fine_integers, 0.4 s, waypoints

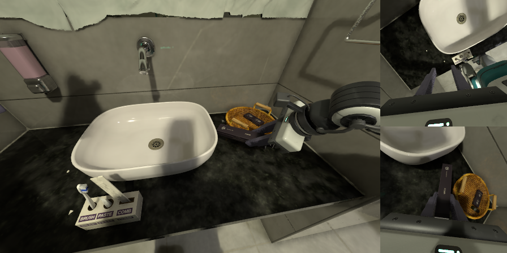R 458 -251 863, 54 17 -82, 71 -62 34, 37. L 350 320 1082, 0 0 -100, -27 -96 0, 50. Base. Head -4 40. Camera 155 -6 1185, 76 -5 -64, -7 -100 0
45776,-25074,86323,25929,13231,8934,3747,34975,31989,108200,-31119,4250,28,4995,0,0,0,-686,6988

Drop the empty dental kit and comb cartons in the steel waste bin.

43672,-25958,89326,20969,20058,5654,3474,34973,32001,108185,-31123,4247,22,4995,-1,5,-2,-661,6988
